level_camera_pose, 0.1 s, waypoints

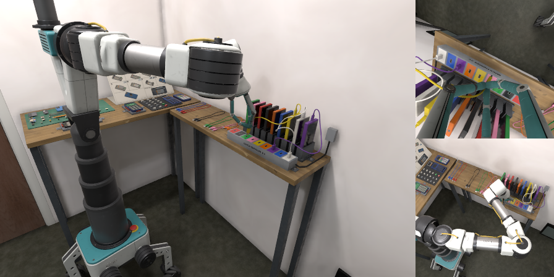R 169 390 849, 33 94 5, -52 14 84, 0, tips 0 -1 200, 4 5 198, -3 6 200. Base. Camera 1358, 0 47 88, 100 0 0
R542598462533594505448514584000t500500500i500500500m500500500 B500500500

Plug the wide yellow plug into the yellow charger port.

R542598462533594505448514584032t500523489i479486489m526481484
